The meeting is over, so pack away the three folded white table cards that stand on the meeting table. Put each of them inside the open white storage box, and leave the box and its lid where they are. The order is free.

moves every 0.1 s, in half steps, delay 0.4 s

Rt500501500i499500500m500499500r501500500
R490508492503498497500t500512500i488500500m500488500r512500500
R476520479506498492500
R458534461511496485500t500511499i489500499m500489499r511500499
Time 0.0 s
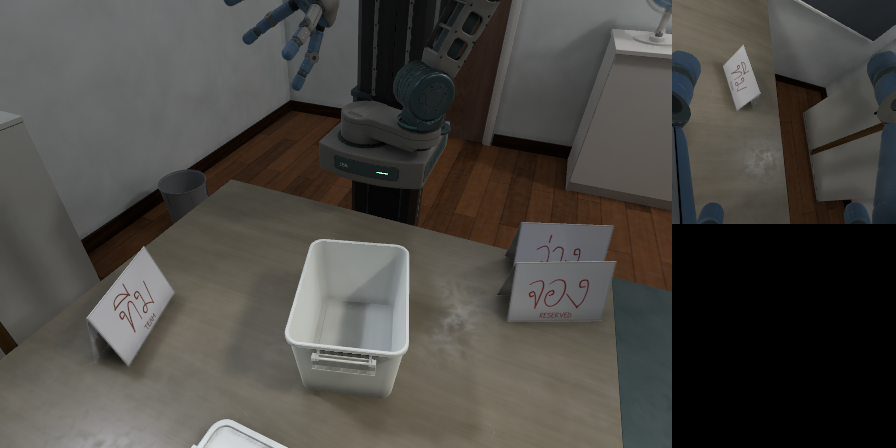C537 R468549449430555454450508586161t500407658i593500658m500593658r407500658e579529504

R442546448516496480500t500510499i490500499m500490499r510500499
R435554441517494477500t500511500i489500500m500489500r511500500
R432558438518492479500t500513500i488500500m500488500r512500500
R432560438516492482500t500513500i488500500m500488500r512500500
R431560436514494482500t500512500i488500500m500488500r512500500
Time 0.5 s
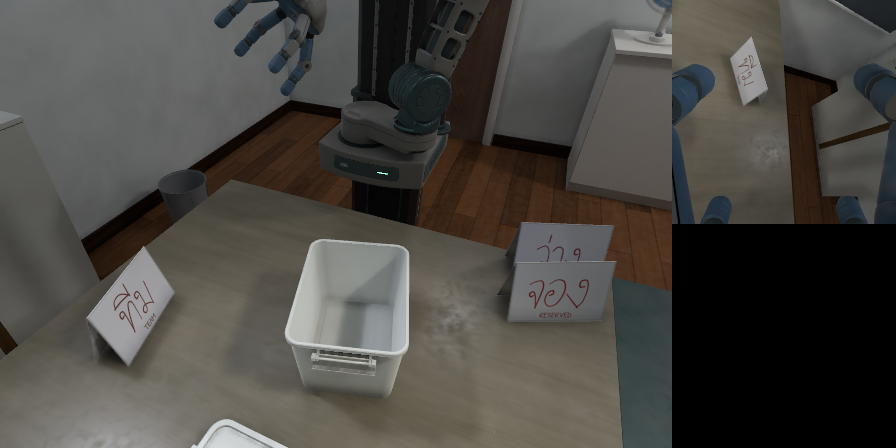C537 R462554444435563457449506586142t500420657i581500658m500581658r419500658e572526501

R432560438513494485500t500512500i488500500m500488500r512500500
R432560438509494487500t500512500i488500500m500488500r512500500
R434562440506494492500t500512500i488500500m500488500r512500500
R434564440505494495500t500512500i488500500m500488500r512500500
R436564439503492497500t500510500i488500500m500488500r512500500
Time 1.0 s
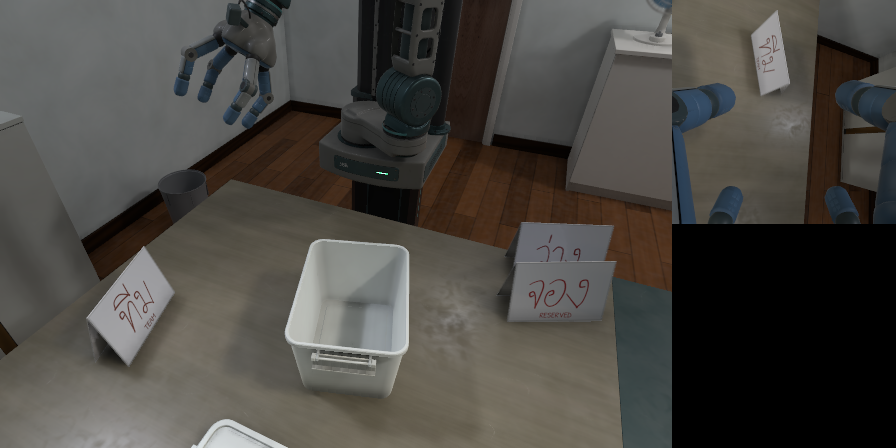C537 R443572426453581466444502583102t500441657i562500658m500562658r438500658e536521485

R435564441501494498500t500505500i490500500m500490500r510500500
R435564441500496498500t500503500i495500500m500495500r505500500
R435564441501496498500t500503499i496500499m500496499r504500499
R435566441501496498500t500510498i487500497m500487497r513500497
R435566441501496498500t500503500i494500499m500494499r506500499e422552449
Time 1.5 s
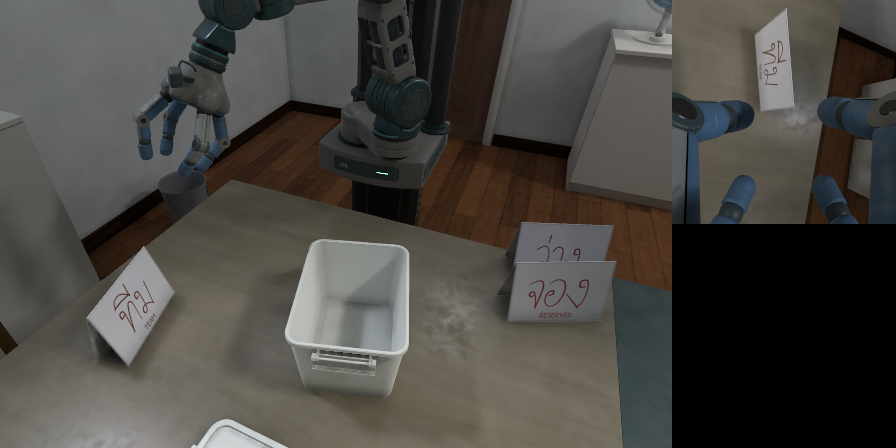C537 R428587411459586469440501580071t500457657i547500658m500547658r453500658e516524473

R437564443500496498500t500498501i501500501m500501501r499500501
R440562444500496498500
R448554453500496500500i505500501m500505501r495500501
R461540464500498500500
R478520478500498500500
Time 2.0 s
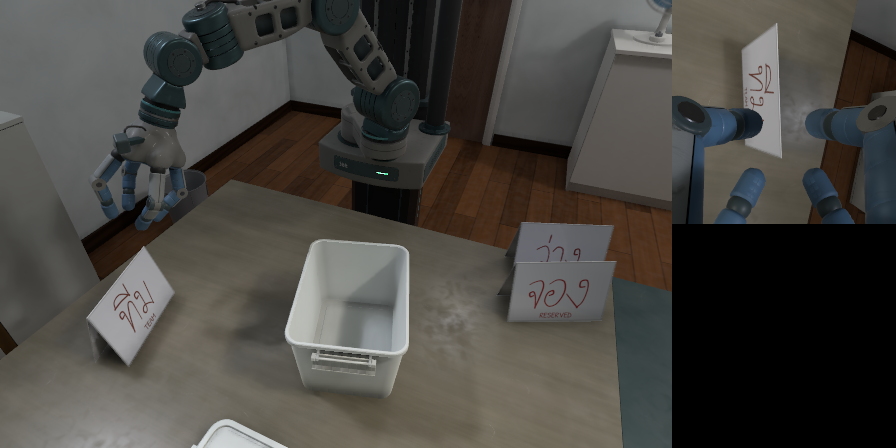C537 R411605396464588470438501578054t500463657i536500656m500536656r464500656e494534459

R490506492
hold
hold
R502504500t500501500i499500500m500499500r501500500
R507524494t500505500i495500500m500495500r505500500
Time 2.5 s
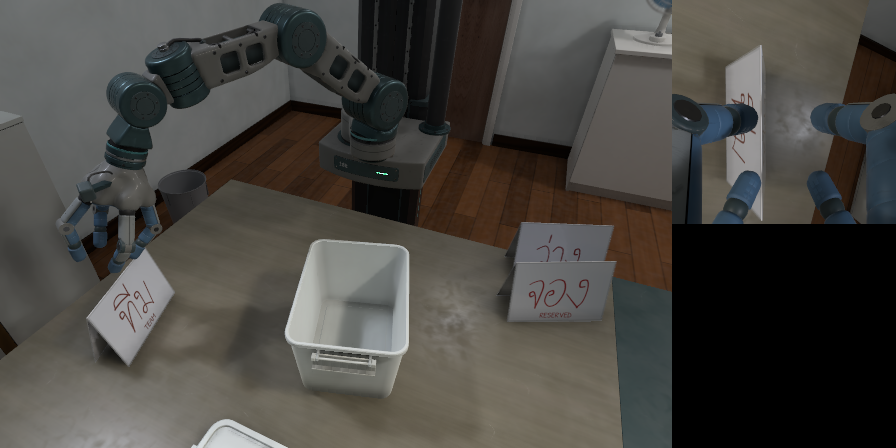C537 R400616386466589471436501577064t500459658i542500658m500542658r459500658e479546450

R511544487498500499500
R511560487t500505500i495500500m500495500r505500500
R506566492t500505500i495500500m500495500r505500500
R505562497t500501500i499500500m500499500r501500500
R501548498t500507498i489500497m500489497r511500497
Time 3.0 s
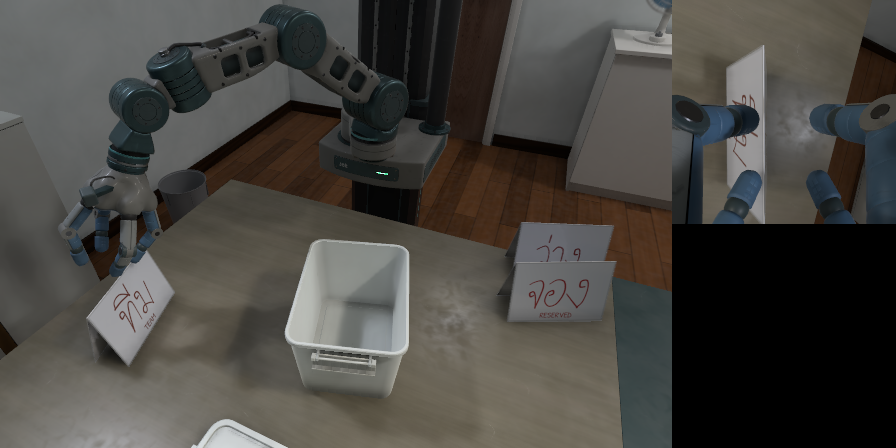C537 R402620385466589470436502577057t500463658i538500658m500538658r462500658e479547449

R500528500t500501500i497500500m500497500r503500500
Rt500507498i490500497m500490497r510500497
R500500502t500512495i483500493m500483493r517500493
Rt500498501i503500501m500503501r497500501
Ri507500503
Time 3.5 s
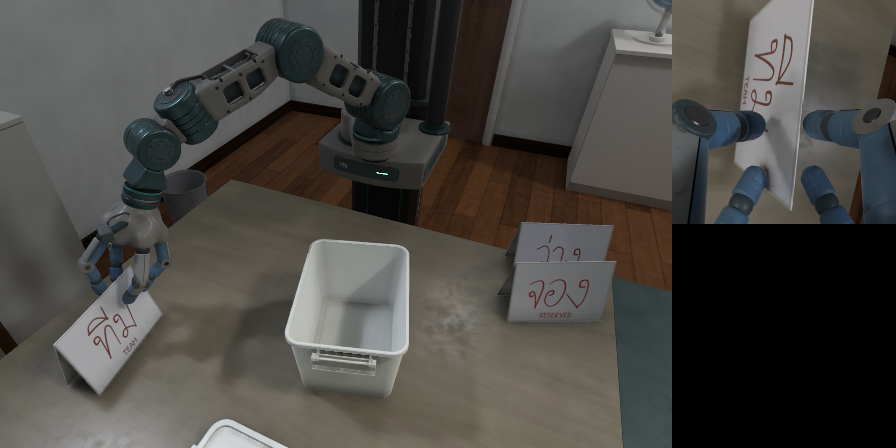C537 R403634384466589469436502577042t500469657i530500656m500530656r470500656e477552447

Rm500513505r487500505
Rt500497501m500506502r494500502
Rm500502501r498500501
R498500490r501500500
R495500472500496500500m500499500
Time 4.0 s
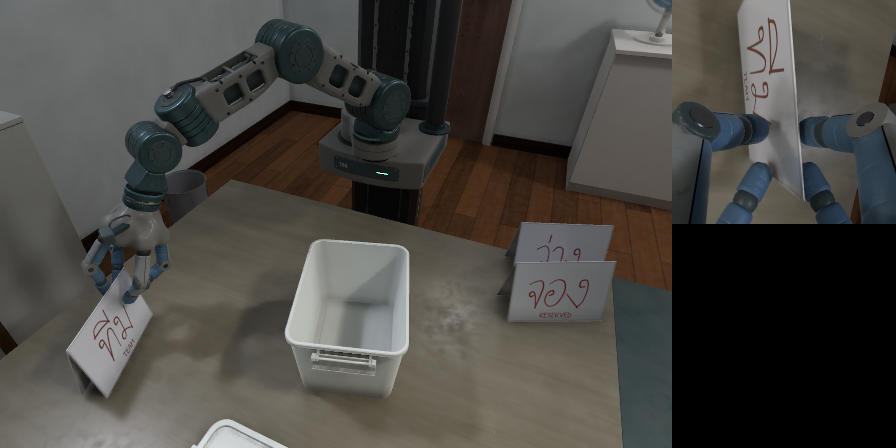C537 R403634384466589469436502577041t500469657i529500656m500529656r471500656e478551447

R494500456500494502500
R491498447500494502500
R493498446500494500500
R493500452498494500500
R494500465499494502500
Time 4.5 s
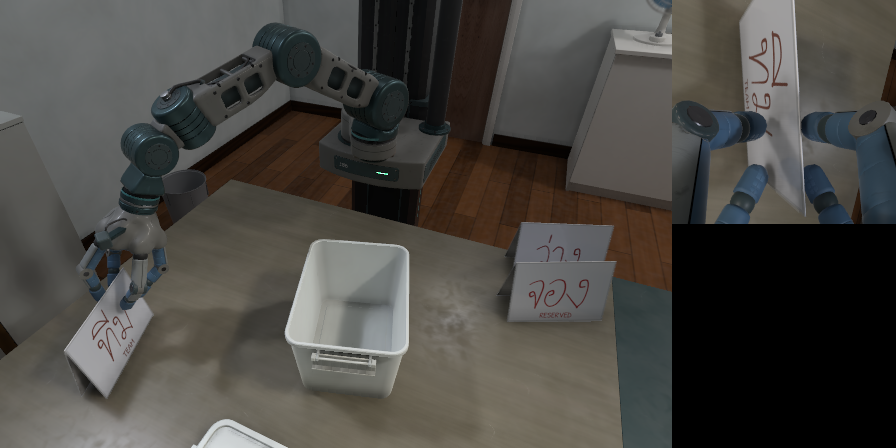C537 R402634379466589469434502575046t500468658i532500658m500532658r468500658e476554444

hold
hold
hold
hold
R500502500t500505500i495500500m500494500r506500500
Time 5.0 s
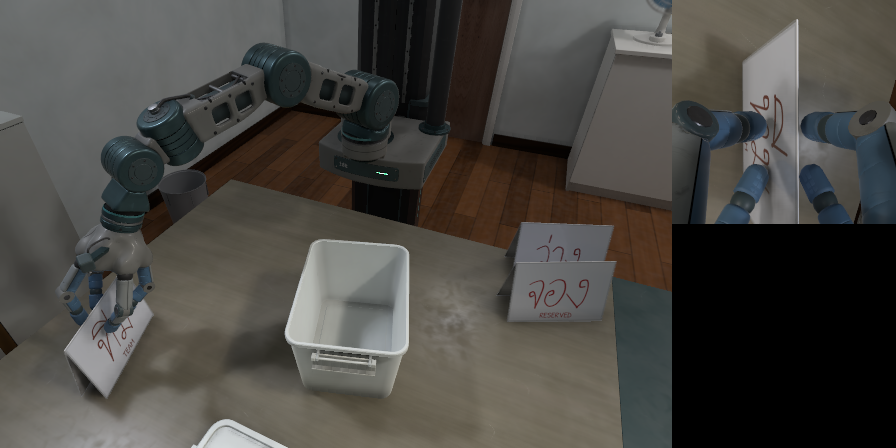C537 R401634368467589467431501572045t500468658i532500658m500532658r468500658e472559440

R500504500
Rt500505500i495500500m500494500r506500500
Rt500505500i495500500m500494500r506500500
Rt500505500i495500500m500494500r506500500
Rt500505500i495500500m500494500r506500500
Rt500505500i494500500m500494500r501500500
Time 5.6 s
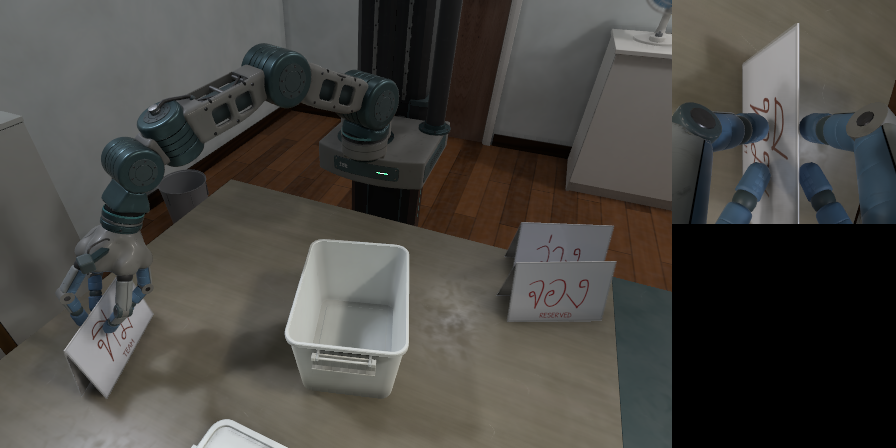C537 R401634368467588467431501572038t500471658i529500658m500528658r472500658e472560439

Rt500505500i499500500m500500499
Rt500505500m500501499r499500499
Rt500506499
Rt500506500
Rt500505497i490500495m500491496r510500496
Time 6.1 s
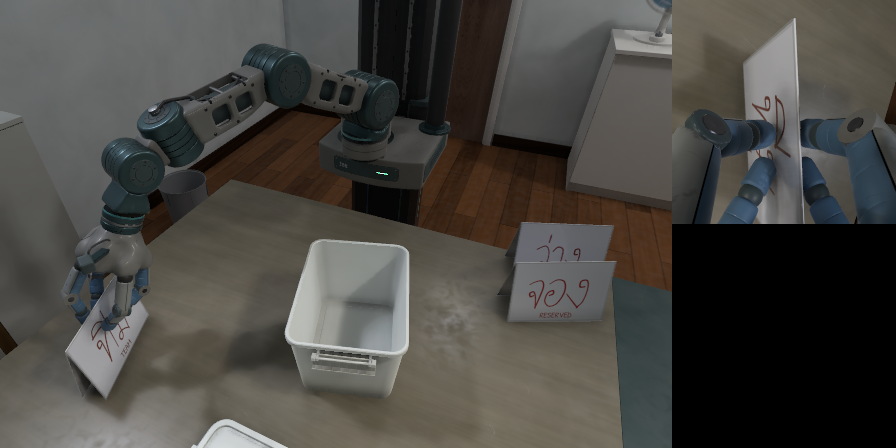C537 R401635368467588467431501572024t500479658i522500658m500521658r477500658e472560439

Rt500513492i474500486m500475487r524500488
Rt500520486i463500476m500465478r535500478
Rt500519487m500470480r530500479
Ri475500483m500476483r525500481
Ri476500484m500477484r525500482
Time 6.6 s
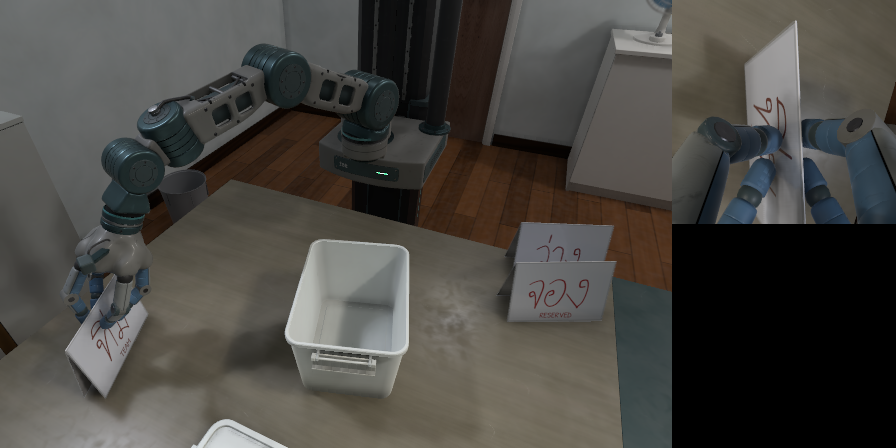C537 R401635368467588467431501572014t500486657i520500657m500519656r481500656e472560439

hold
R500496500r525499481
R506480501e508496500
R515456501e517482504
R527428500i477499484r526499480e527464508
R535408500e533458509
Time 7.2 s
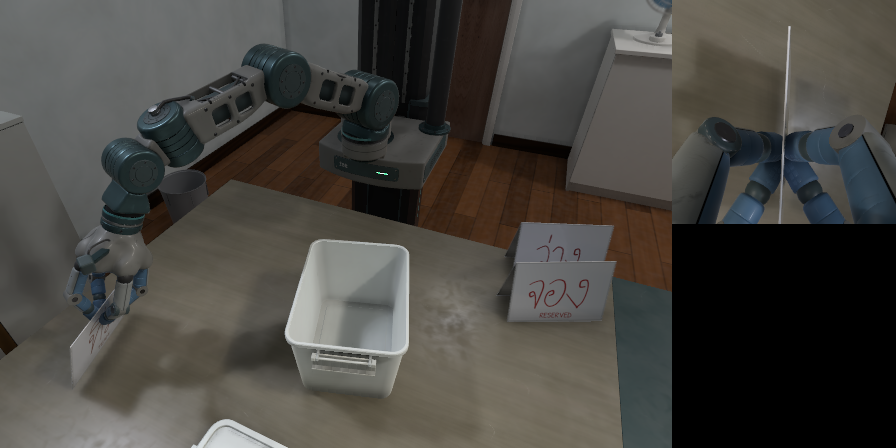C537 R401634368467588467431501572001t500490654i511500653m500510652r489500652e472560439

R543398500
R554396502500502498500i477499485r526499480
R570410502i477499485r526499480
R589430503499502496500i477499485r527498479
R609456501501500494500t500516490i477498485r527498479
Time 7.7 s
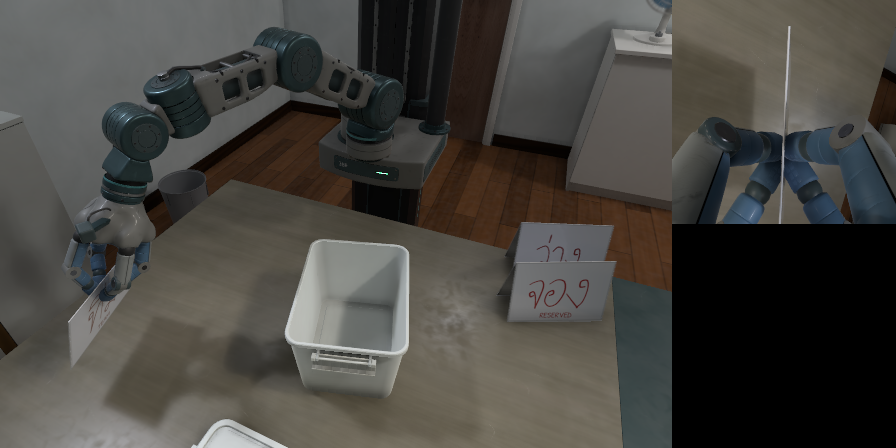C537 R407618368467588466430501572001t500490654i511500653m500510652r489500652e477553441

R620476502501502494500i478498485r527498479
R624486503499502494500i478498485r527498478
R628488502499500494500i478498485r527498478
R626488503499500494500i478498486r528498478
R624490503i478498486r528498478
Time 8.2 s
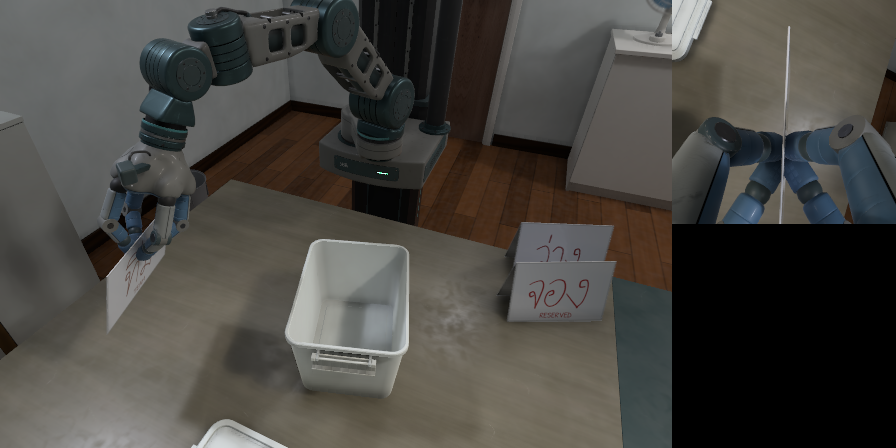C537 R432599369470589466432505573001t500490654i511500653m500510652r490500652e498538447

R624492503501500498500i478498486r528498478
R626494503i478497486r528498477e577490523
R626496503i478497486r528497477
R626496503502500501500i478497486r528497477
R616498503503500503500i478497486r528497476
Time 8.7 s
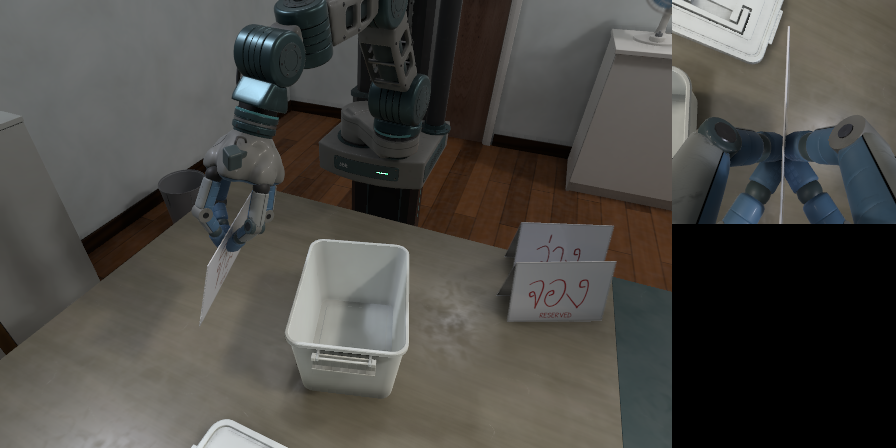C537 R462596370472589464432508573001t500490654i511500653m500510652r490500652e515531454

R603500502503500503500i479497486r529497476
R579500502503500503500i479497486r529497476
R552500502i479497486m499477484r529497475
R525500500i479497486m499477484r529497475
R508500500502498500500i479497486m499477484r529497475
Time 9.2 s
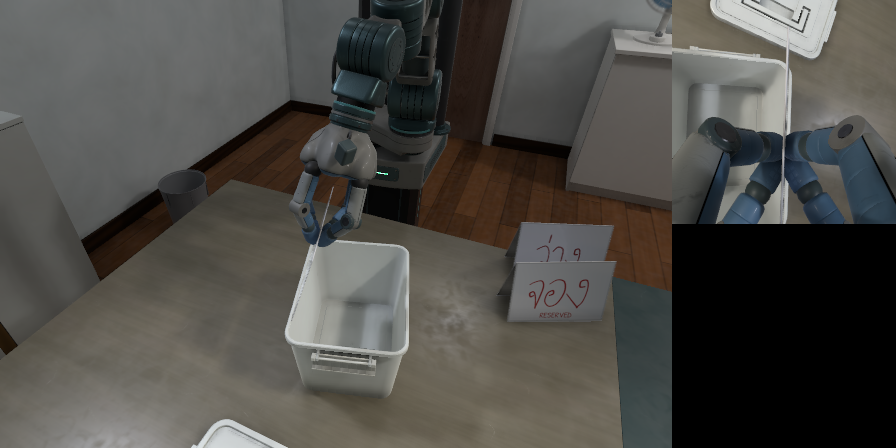C537 R497596371471589465432507573001t500490654i511500653m500510652r490500652e537529461

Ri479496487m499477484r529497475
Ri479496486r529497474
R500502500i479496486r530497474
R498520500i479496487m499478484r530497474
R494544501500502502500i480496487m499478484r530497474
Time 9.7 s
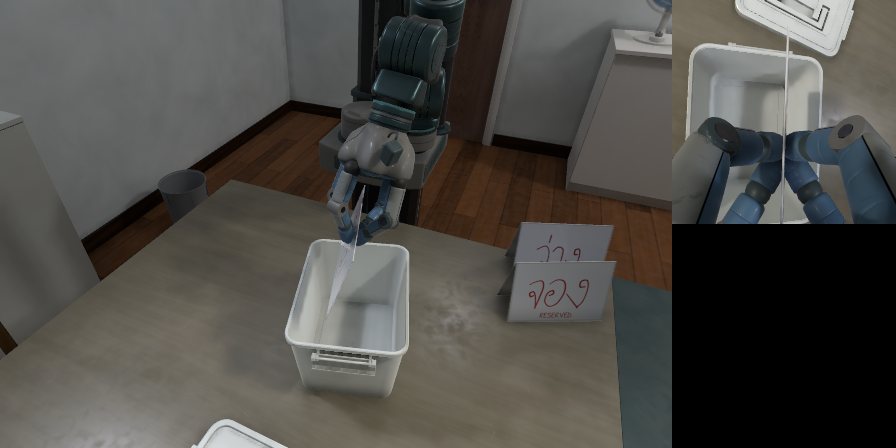C537 R504596371471589466431505573001t500490654i511500653m500510652r490500652e541529461

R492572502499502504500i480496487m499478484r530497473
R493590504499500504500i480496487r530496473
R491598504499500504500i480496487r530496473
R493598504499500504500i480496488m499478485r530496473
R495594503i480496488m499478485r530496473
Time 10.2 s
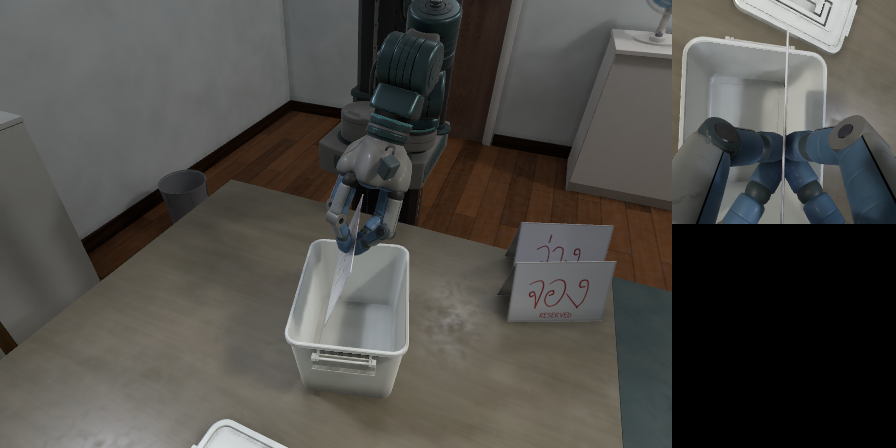C537 R503604371469589466432504573001t500490654i511500653m500510652r490500652e541530460

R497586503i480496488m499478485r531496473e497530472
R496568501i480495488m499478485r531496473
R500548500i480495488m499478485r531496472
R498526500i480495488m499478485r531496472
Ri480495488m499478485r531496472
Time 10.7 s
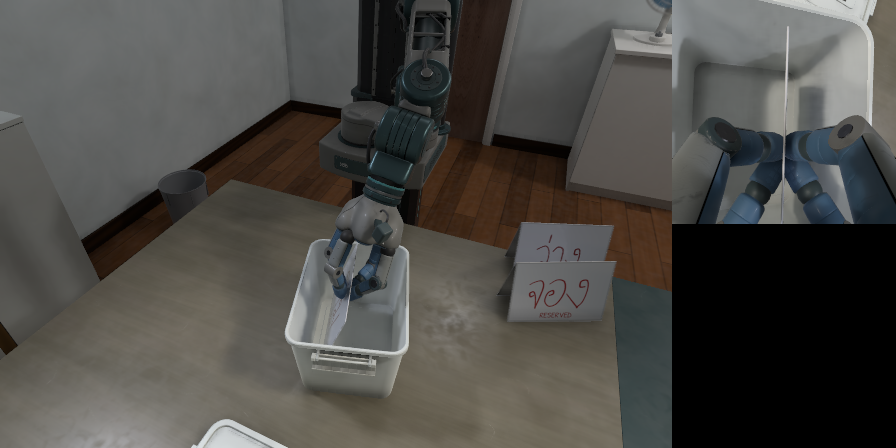C537 R502627372467588466432502573001t500490654i511500653m500510652r490500652e540534454

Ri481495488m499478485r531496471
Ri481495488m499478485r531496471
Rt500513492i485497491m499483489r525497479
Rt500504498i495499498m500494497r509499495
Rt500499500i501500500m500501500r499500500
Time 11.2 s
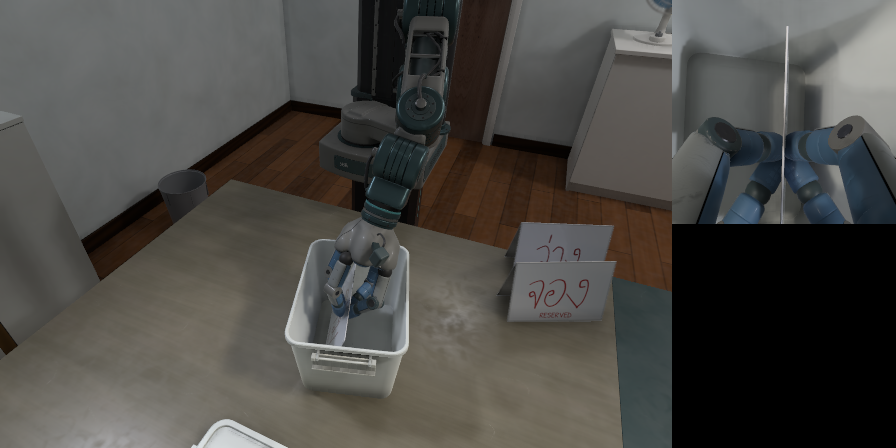C537 R501636372467588466432502573002t500490654i511500654m500511652r489500652e539538450

Rt500497500i503500500m500503500r497500500
Rt500495500i505500500m500505500r496500500
Rt500489502i510500502m500511503r489500503
Rt500486503i513500503m500514504r485500504
Rt500491503i509500503m500510504r489500504
Rm500504502r496500502
Rm500501501r500500501
Rr501500501
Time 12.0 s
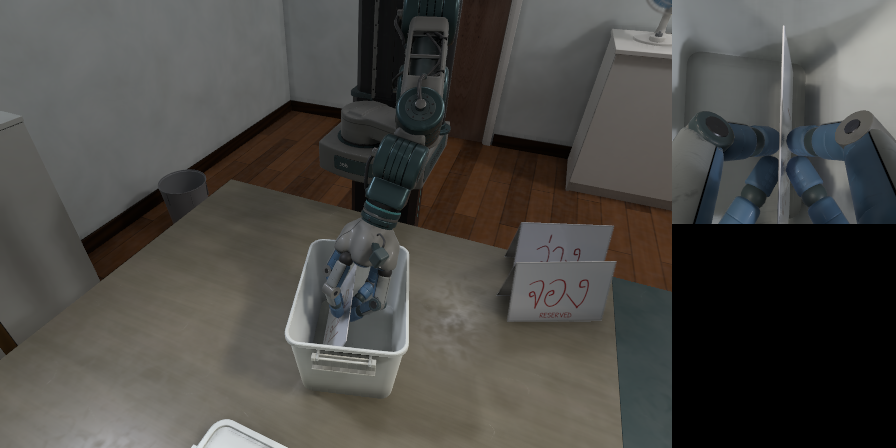C537 R501636372467588466432502573023t500479656i521500655m500521655r479500655e539538450

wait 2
R505480505t500488500i512500500m500512500r488500500
R511456510t500484500i516500500m500516500r484500500
R518428516500498500500
R526416523502494500500i508500500m500508500
R547418532502486500500
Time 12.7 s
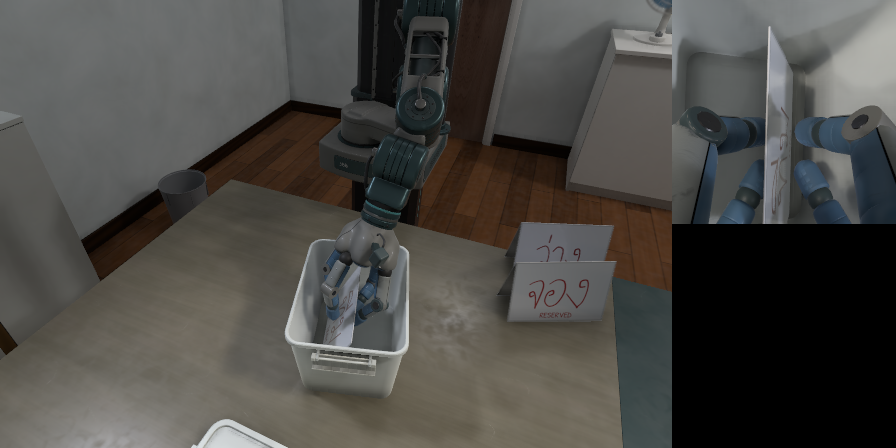C537 R501636372467588466432502573032t500474658i526500657m500526657r475500657e539538450

R569430539501478498500
R593452546503468497500
R604472549505460497500
R610482550505456497500
R613484551504456499500
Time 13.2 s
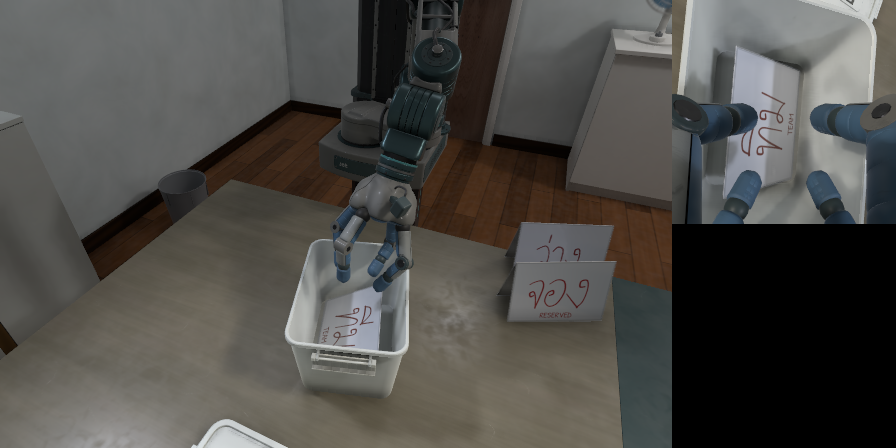C537 R512615379471588463425503566063t500459658i541500657m500541657r459500657e546528466

R613488551504454499500
R613490551504454501500
R612494549504454501500
R612498549503454503500
R612504549501452506500e525498543
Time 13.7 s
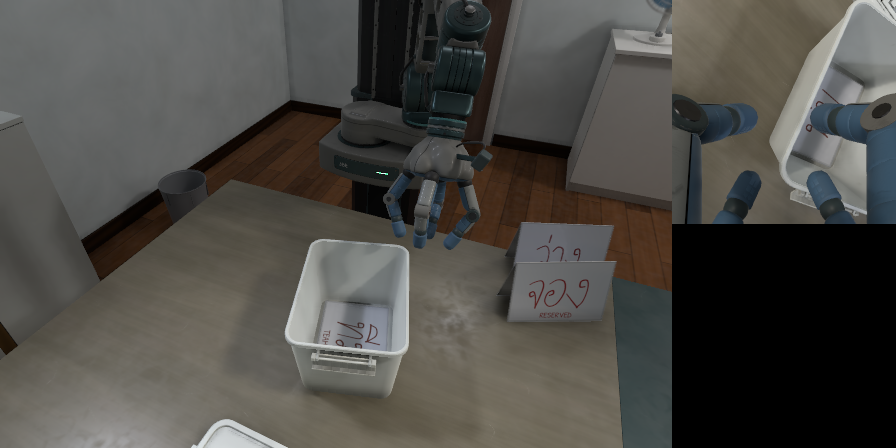C537 R538610391486590458407502536063t500459658i541500657m500541657r459500657e552523482

R610508550501452506500
R613512551501452506500
R612514549501450506500
R612516549499450504500
R500500500500500500500
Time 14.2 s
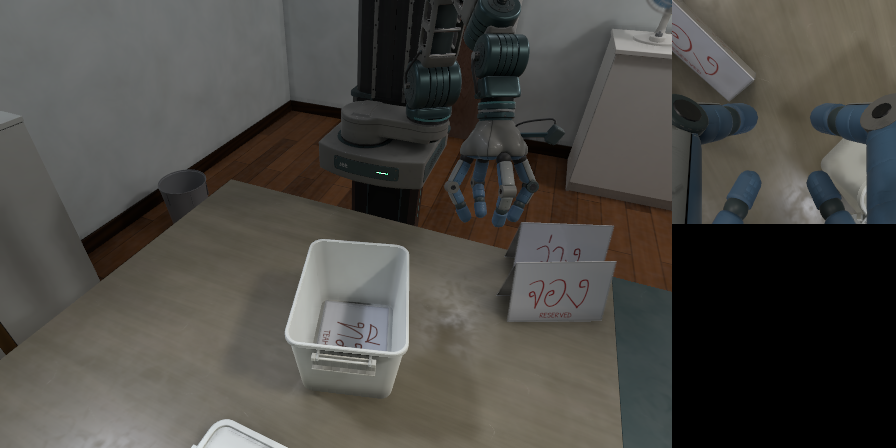C537 R572610405502590457401497489064t500459658i541500657m500541657r459500657e559522498

hold
hold
hold
hold
hold
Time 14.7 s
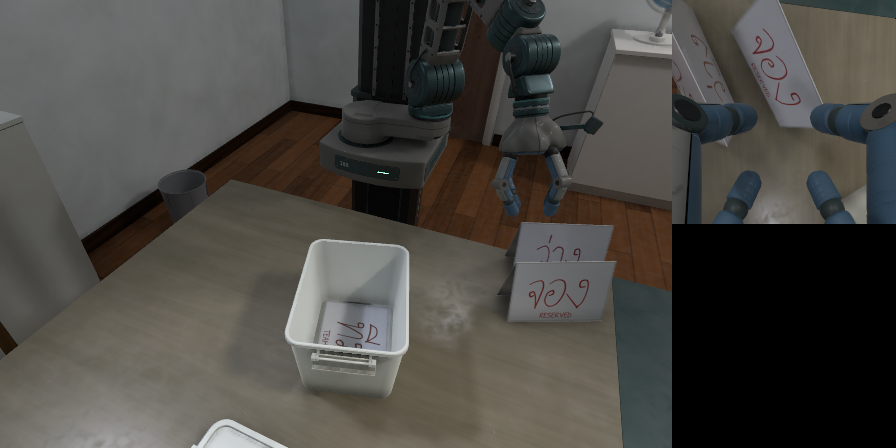C537 R584611410507591458404495471064t500459658i541500657m500541657r459500657e561521500

hold
R504500499
R509500496500498500500
R517502494500494498500
R524502490501492498500e493500481
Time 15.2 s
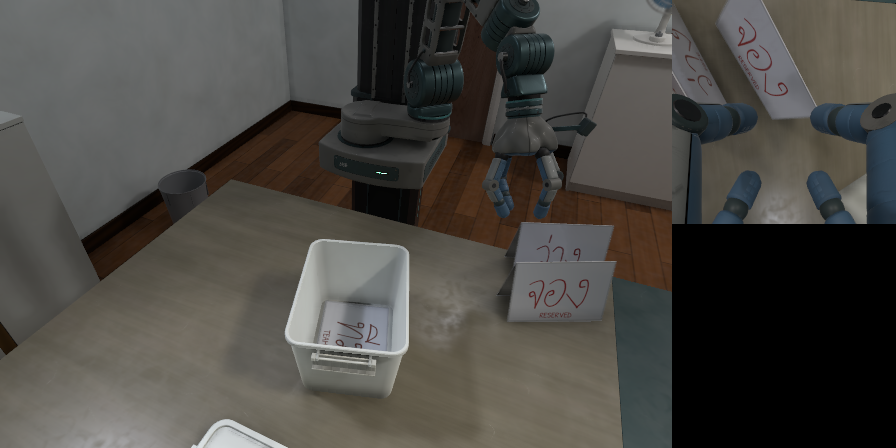C537 R584611410508591459404495471064t500459658i541500657m500541657r459500657e561521500

R528502489501492498500e490500474
R532504488501490496500e490500474
R537504491501488496500e489500472
R539504493501488496500e486500468
R539506493503486493500e483500465
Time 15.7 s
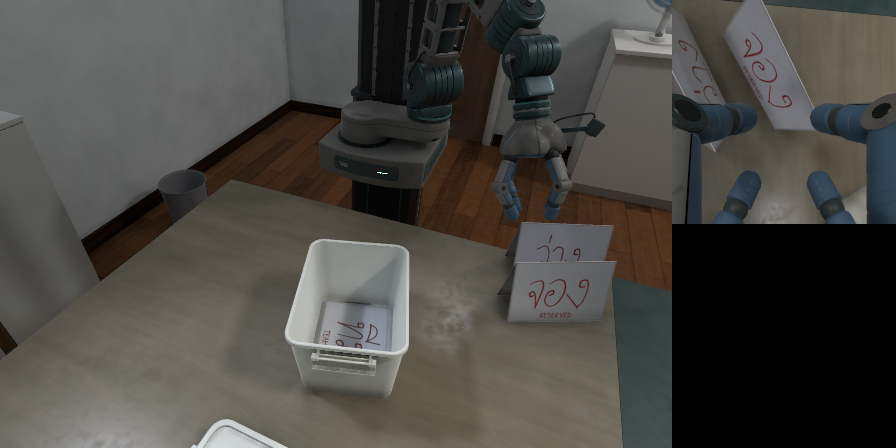C537 R588611409510591459406496467064t500459658i541500657m500541657r459500657e561522498

R539506499503484493500e480500466
R535506502503484495500e476500467
R532506507503484495500e474500467
R531506511503484493500e472500468
R526506516504484493500e468500471
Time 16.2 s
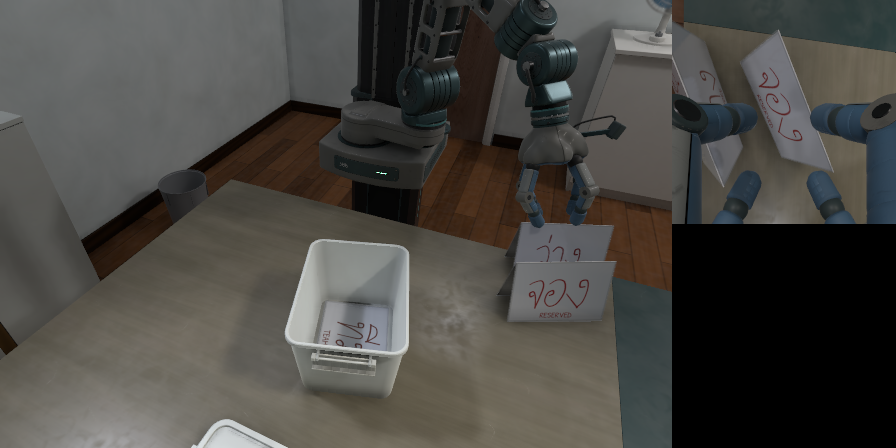C537 R599613407518591462410500457064t500459658i541500657m500541657r459500657e557522490

R522506522505484495500e469500472
R518504524505484495500e468500477
R515504527505484495500e469500481
R509504529503486495500e470500485
R506504527503488497500e472500486
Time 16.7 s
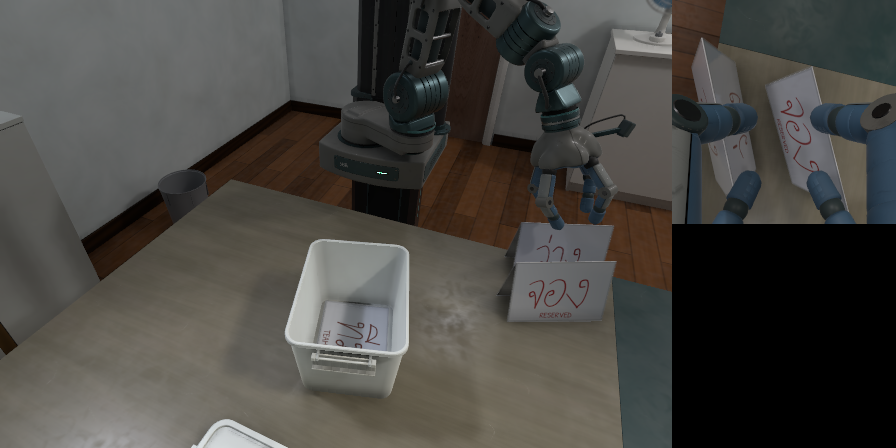C537 R607615410527591468417505445064t500459658i541500657m500541657r459500657e551522481

R505504528503490497500e474500488
R504504524503490497500e477502491
R501502522503492497500e482500494
R500500516503494497500e487500497
R500500510e491500498
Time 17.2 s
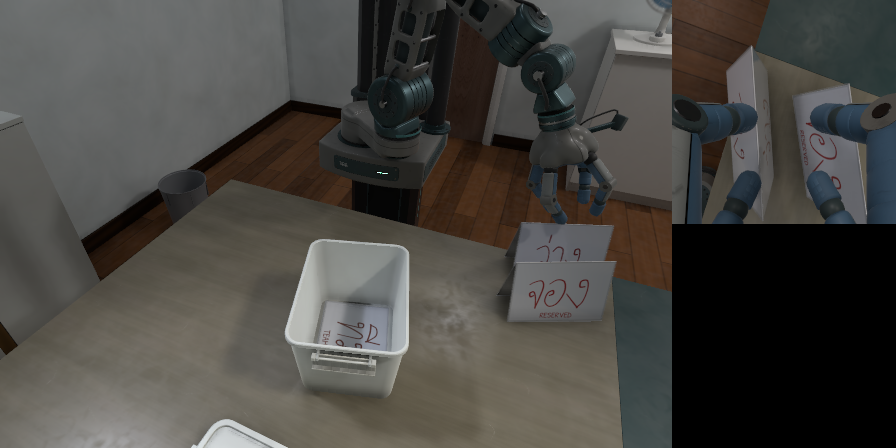C537 R611616418534591475425510435064t500459658i541500657m500541657r459500657e542522476

R499502506500498500500e495502497
R500500502
hold
hold
hold
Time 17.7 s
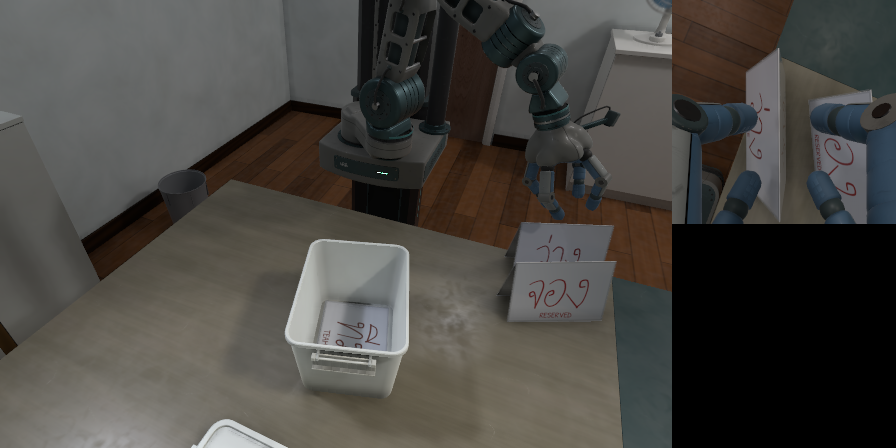C537 R611616422536591478428512431064t500459658i541500657m500541657r459500657e538522475

R507522496t500505500i495500500m500496500r505500500
R515544492
R515560492t500505500m500496500
R509562496t500505500i495500500m500496500r505500500
R502556500t500504500i496500500m500496500r505500500
R500546502t500503500i496500500m500496500
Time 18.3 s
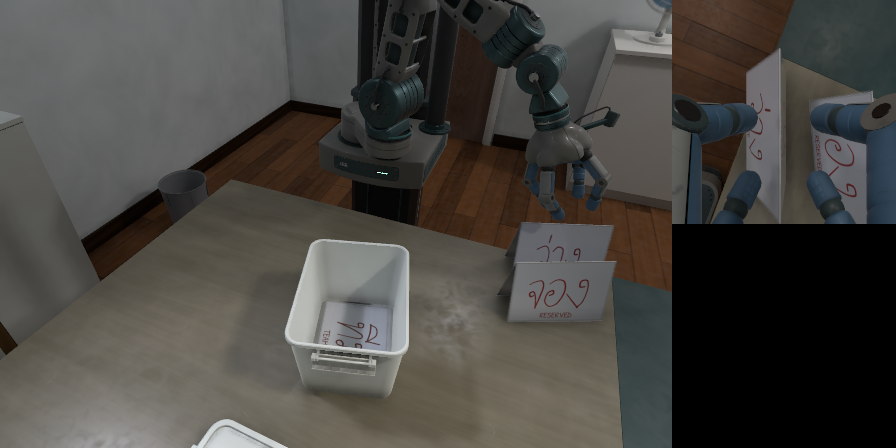C537 R611618422536591478428512431062t500460658i541500657m500541657r459500657e539522474

R500526502t500503499i497500499m500497499r503500499
Rt500508497i489500496m500489496r511500496
Rt500501500i499500500m500499500r500500501
Rt500498501r498500501
Rt500501502i500500502m500500502r501500502
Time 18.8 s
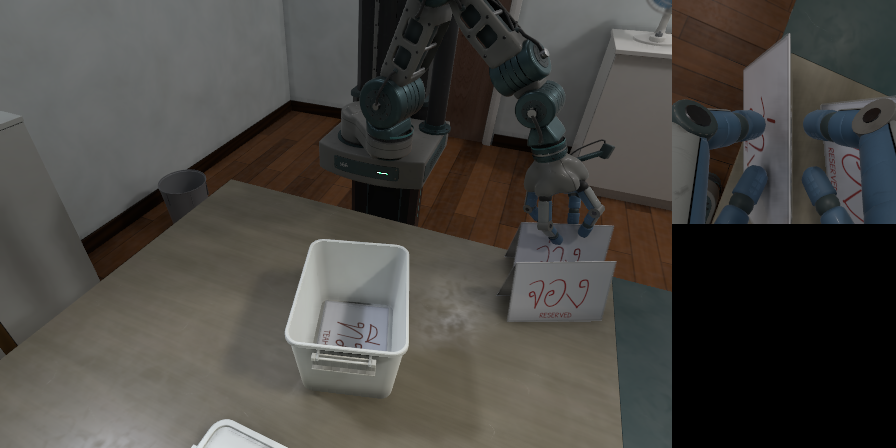C537 R614633420536591478428512431049t500467658i533500657m500534657r467500657e548525468

R500502500
R500506500t500505500i497500501m500497501
Rt500506500i496500501m500496501r505500500
Rt500506500i495500500m500496500r505500500
R498500500t500505500i494500500m500500499r499500500
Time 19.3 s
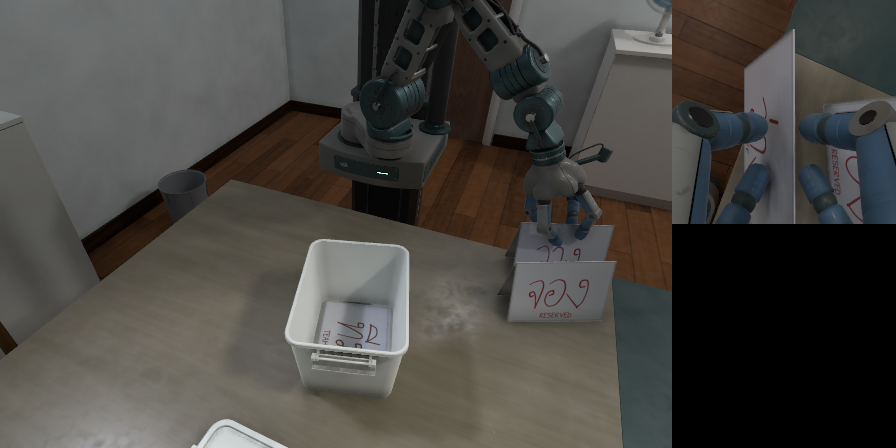C537 R614634421536591478428512431041t500470658i530500657m500531657r471500657e549526467

Rt500506500i499500500m500501500r499500500
Rt500506500m500501500
Rt500506500
Rt500505497i489500496m500491497r509500497
Rt500513491i473500486m500476488r524500488
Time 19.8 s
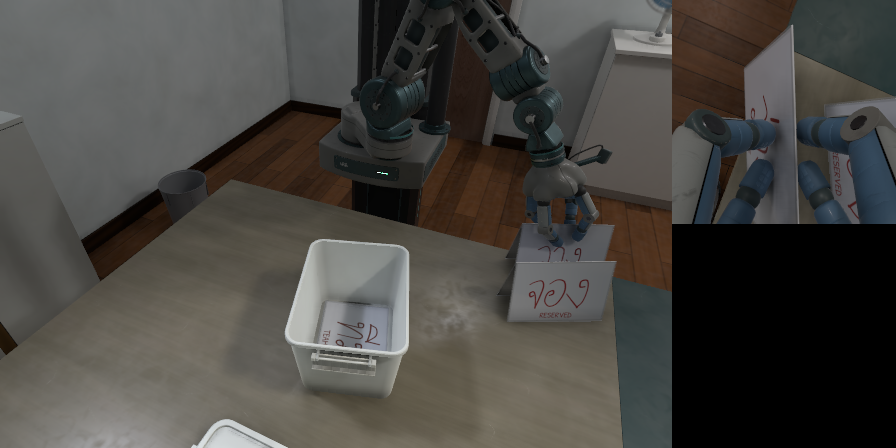C537 R614635421536591478428512431030t500478658i525500658m500527658r475500658e549526467

Rt500521485i462500476m500464478r535500478
Rt500520486i466500476m500469479r531500479
Rt500516490i476500484m500480487r523500484
Rt500515491i477500485m500482488r522500485
hold
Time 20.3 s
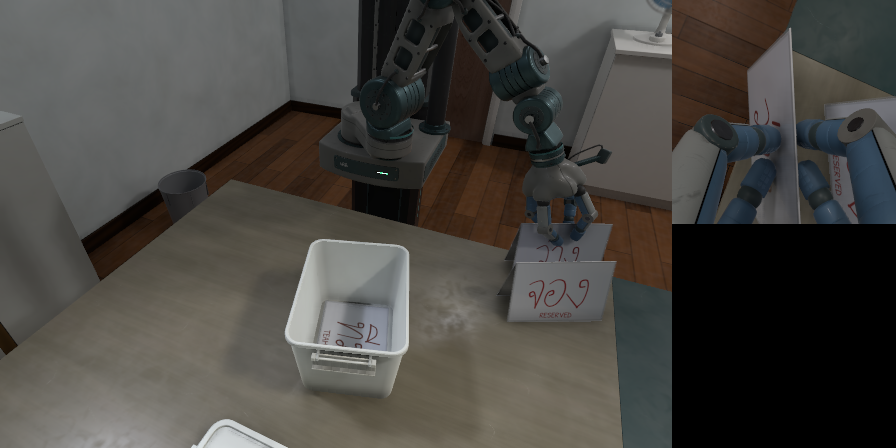C537 R614635421536591478428512431017t500486656i519500656m500521655r481500655e549526467

Rt500515491i478500485m500481488r522500484
hold
Rm500481487r523499483
R500496500
R493478497i478499486r524499482
R486454493
